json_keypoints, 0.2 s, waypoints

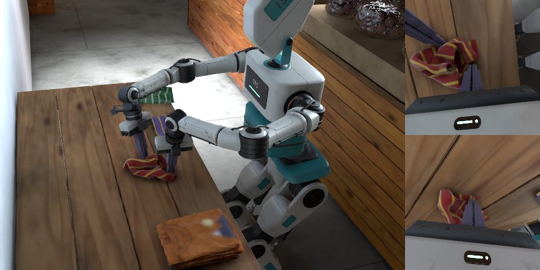R 571 -16 817, -18 23 -96, -78 -62 0, 2. L 491 76 816, -1 -26 -97, -100 3 0, 2. Base. Camera 864 1447 1864, -29 -80 -53, -95 30 6
{"right": {"points": [592.0, -44.0, 931.7, 579.5, -9.6, 816.9, 562.1, -23.3, 816.8]}, "left": {"points": [491.7, 107.3, 931.9, 479.7, 76.5, 816.0, 501.7, 75.9, 816.0]}, "base": [0.0, 0.0, 0.000]}

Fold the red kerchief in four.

{"right": {"points": [586.7, -55.8, 943.4, 574.7, -20.3, 828.8, 556.1, -34.3, 828.8]}, "left": {"points": [483.7, 112.0, 942.6, 469.9, 80.6, 827.0, 493.1, 79.4, 826.9]}}
